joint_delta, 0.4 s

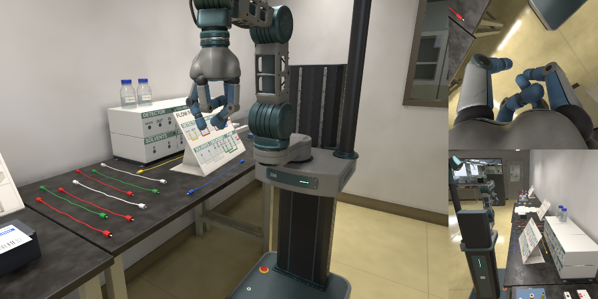R joints 1 3 -4 94 -28 90 -67, 524 7 1127, 0 0 -100, 0 100 0, 15, tips 0 -41 157, 12 0 153, 0 -7 144, 24 0 99. Torso joints 577. Base. Camera 1008 367 1250, -78 -55 -29, -57 82 -2

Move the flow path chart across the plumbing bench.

R514540519511462481548502t500500500i485500490m500502502r500500500 B500500500
